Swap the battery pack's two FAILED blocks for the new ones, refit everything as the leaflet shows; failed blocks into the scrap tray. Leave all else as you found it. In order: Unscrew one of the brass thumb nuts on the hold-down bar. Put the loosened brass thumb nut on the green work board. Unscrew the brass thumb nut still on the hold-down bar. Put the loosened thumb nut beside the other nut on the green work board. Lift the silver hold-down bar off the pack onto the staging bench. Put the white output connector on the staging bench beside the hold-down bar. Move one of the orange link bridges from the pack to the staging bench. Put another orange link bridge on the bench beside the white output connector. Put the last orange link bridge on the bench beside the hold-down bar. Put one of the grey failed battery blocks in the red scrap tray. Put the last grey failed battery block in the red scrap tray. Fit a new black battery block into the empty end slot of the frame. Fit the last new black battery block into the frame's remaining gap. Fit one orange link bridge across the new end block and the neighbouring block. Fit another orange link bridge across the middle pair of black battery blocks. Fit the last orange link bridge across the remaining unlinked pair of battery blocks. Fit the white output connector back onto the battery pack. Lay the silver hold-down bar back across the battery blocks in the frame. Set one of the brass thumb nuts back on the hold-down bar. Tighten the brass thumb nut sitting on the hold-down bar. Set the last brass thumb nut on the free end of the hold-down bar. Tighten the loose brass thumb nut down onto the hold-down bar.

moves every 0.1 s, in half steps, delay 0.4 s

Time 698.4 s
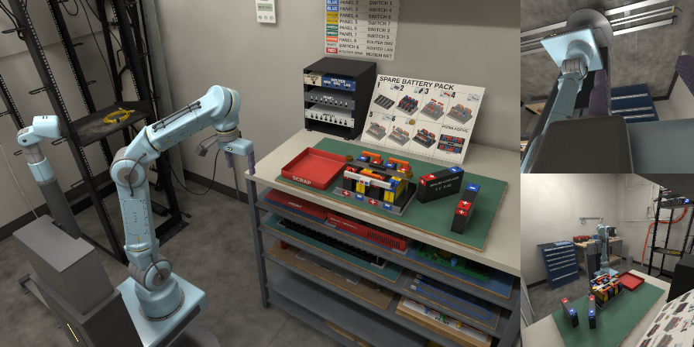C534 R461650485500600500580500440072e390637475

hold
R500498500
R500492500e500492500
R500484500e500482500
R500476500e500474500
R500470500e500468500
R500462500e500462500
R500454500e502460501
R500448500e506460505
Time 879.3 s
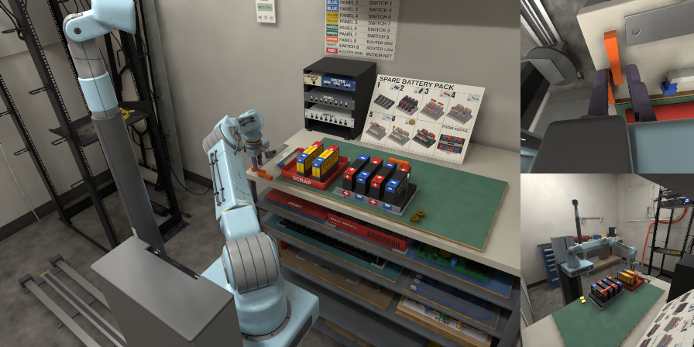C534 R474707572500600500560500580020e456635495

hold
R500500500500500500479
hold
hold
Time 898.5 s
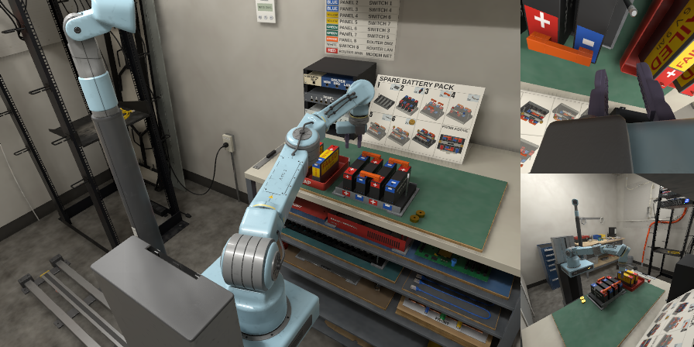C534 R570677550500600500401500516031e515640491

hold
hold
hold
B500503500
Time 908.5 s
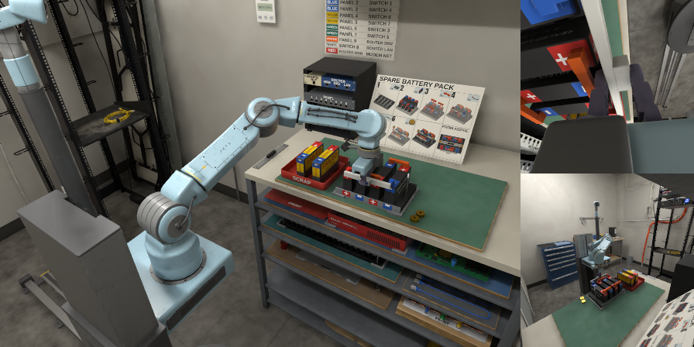C534 R569684505502600500440501420023e487621507

R498494499
R498492499
hold
hold
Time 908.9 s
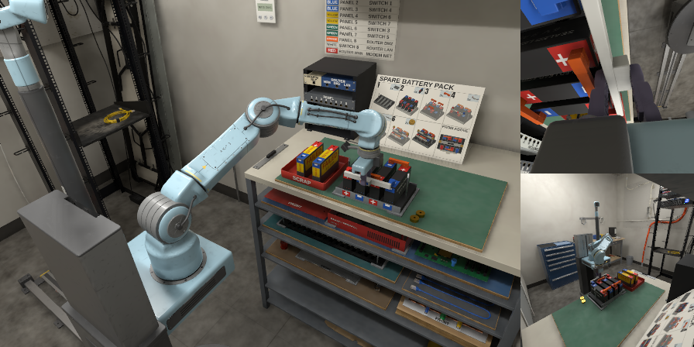C534 R569684505502600500440501420023e487621507

R498492499500500500510
R498492499500500500508
hold
hold
R498492499
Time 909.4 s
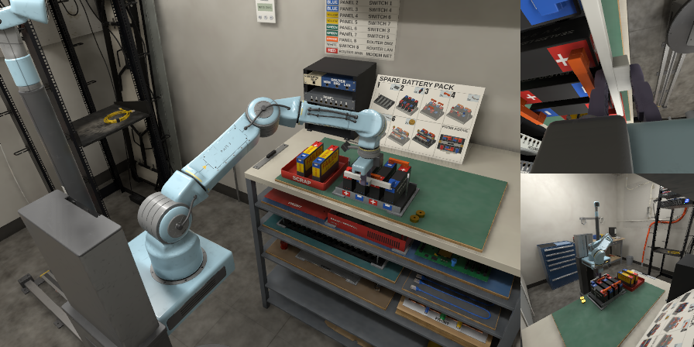C534 R569684505501600500440501420024e487621507

R500484500
R499468502
R496454507500496500500
R484458522500490500492
R467476544500482500500e467482523
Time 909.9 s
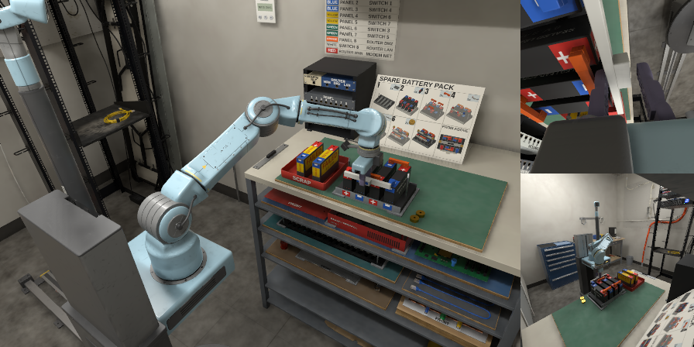C534 R568683505502600500440501420032e487621507

R448494568498472501486e452486540
R431504588498462501500e439480546
R423504597501456502494e432478544
R422506599501456502500
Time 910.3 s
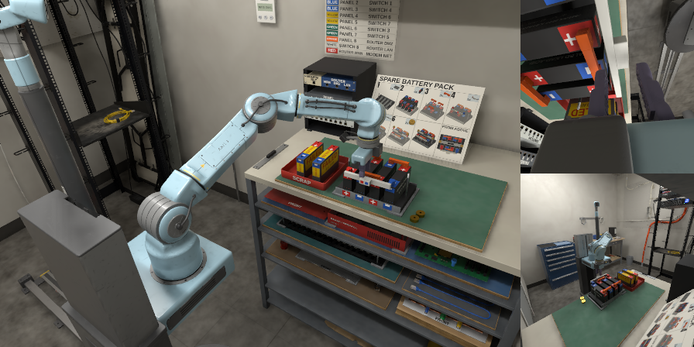C534 R567675507502600500442501418028e485616506

R422506599500456500504
R420506600500456500500
R420506600500456500508
R420508602500456500500e445502532
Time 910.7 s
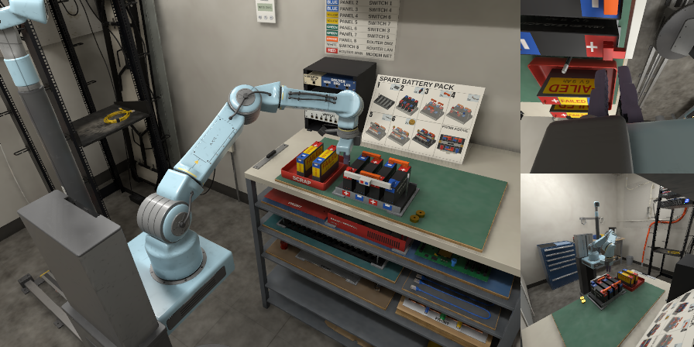C534 R553675525501600500466500406011e472612515

R420506602500456500504
R420508602501456502500
R423514597501456502500
R423526597500458500500
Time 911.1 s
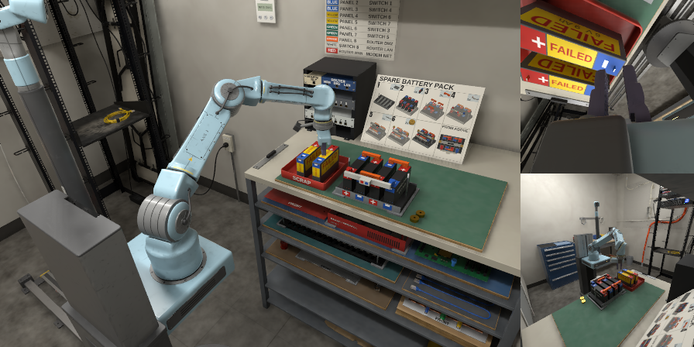C534 R536676546501600500499500400019e459609522

R425540596500458500500e468538533
R428554591500460500500
R432564586500462500503
R434566585500462500500
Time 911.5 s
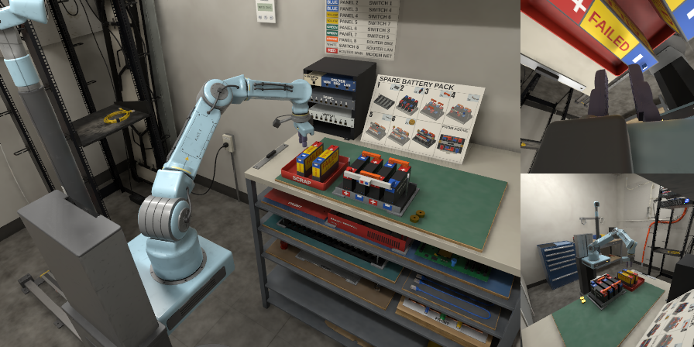C534 R518678568500600500532500405023e449611527

R435564581500464500500
R438560578501466502500
R452548561501474502500
R470532539500484500500
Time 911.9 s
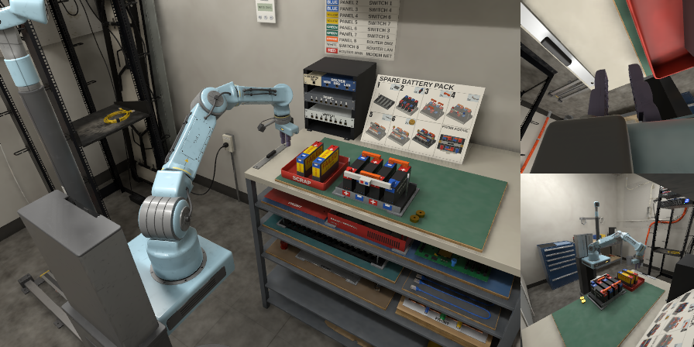C534 R502689588501600500559500419024e443621534

R484516522502490499500
R494506508
R500502500500500500500
hold
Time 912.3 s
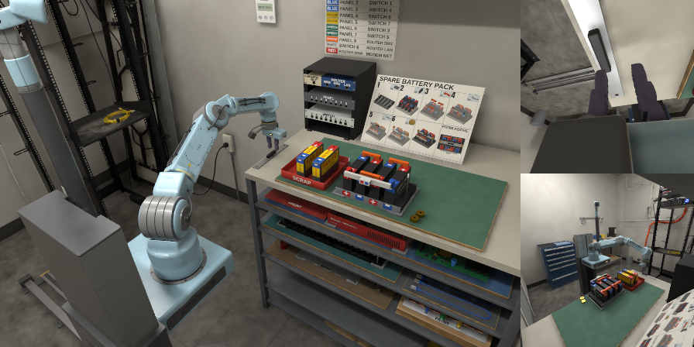C534 R489702604500600500577500437026e442635539

hold
R502514501
R502528501
R506532498
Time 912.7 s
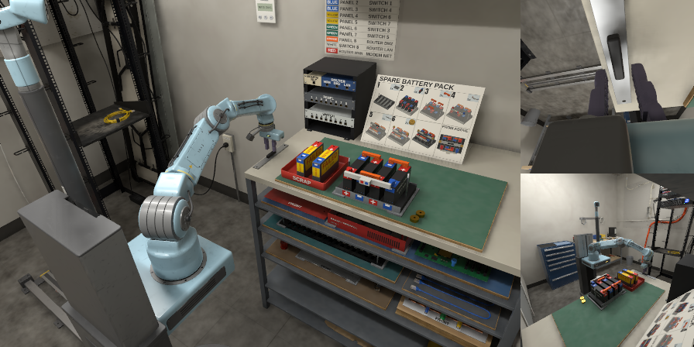C534 R486704607500600500580500440026e442638540

R506526494
R505516494
R502506499500498500500
hold
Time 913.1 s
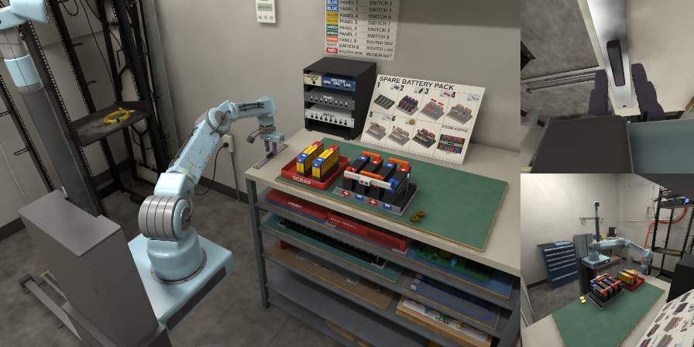C534 R487708607500600500580500440026e442640540

hold
R498500501500500500473
hold
hold
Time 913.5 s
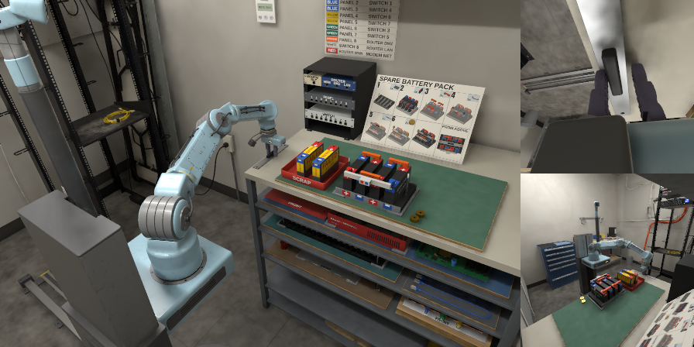C534 R488711606500600500580500440026e443641541

hold
hold
hold
hold
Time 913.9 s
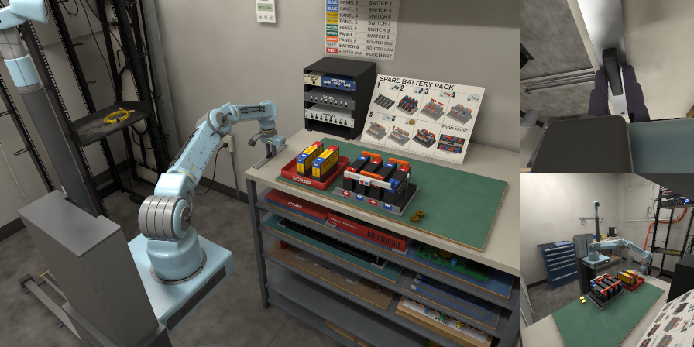C534 R488711606500600500580500440014e443641541

hold
R500486500
R502470499500502500500
R508456491500506500500
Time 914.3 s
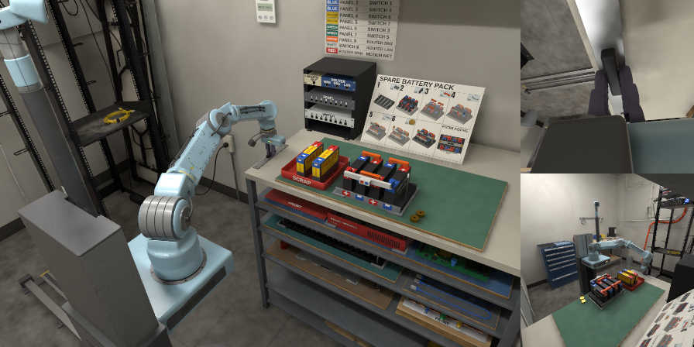C534 R488711606500600500580500440013e443641541

R519448481500514500500e496468493
R536436466500528500500
R552428451500540500500
R563422439500548500500
R565422438500550500500
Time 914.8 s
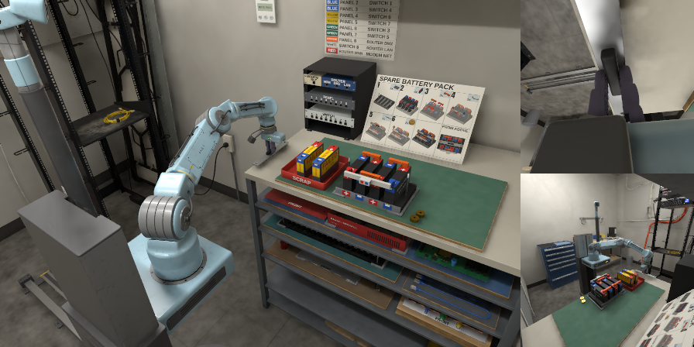C534 R488706606500600500579500439013e443638540

R566426436500554500500
R572432430499556498500
R577450424499560498500
R582468420500564500500e536490481
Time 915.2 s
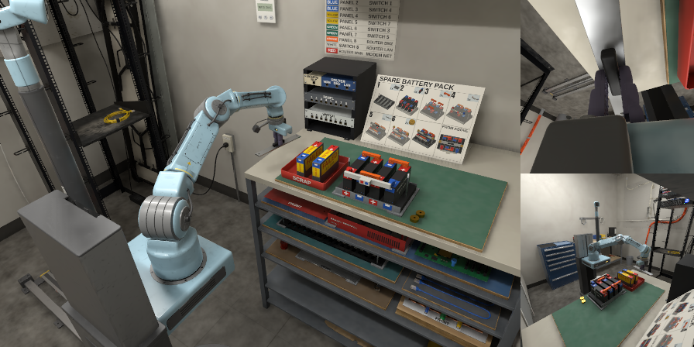C534 R499691596500600500559500419013e444627536

R585482417500568500500
R584490418500566500500
R577492424500562500500
R571494430498554501500
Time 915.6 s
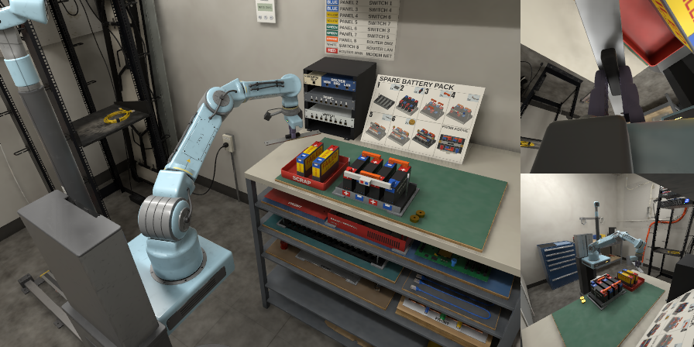C534 R514677581501600500520500402013e450618531

R560498442500546500500
R548504452500538500500
R536508466500528500500
R525508478500520500500
